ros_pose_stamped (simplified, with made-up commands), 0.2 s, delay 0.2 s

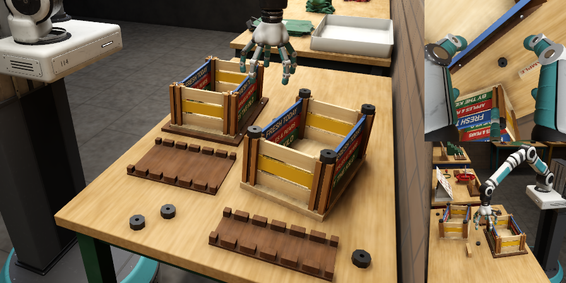R 621 285 171, 0 1 -100, 100 -1 0, 137, tips 0 -76 147, 73 -24 147, 45 62 147, -45 62 147, -73 -24 147. Base. Camera 866 -762 558, -32 80 -51, 93 38 0
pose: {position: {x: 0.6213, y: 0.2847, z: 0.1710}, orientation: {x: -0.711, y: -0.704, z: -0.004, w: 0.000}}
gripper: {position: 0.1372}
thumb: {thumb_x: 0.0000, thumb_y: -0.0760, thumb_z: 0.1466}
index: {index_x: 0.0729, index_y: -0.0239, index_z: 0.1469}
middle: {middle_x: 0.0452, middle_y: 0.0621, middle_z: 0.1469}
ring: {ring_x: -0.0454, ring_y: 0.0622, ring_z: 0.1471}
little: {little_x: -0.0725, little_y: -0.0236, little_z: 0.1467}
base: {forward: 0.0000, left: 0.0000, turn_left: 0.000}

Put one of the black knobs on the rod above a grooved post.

pose: {position: {x: 0.6621, y: 0.2853, z: 0.0993}, orientation: {x: -0.717, y: -0.697, z: -0.001, w: 0.001}}
gripper: {position: 0.1110}
thumb: {thumb_x: 0.0000, thumb_y: -0.0668, thumb_z: 0.1468}
index: {index_x: 0.0554, index_y: -0.0186, index_z: 0.1468}
middle: {middle_x: 0.0344, middle_y: 0.0478, middle_z: 0.1469}
ring: {ring_x: -0.0348, ring_y: 0.0490, ring_z: 0.1470}
little: {little_x: -0.0555, little_y: -0.0176, little_z: 0.1467}
base: {forward: 0.0001, left: 0.0000, turn_left: 0.000}
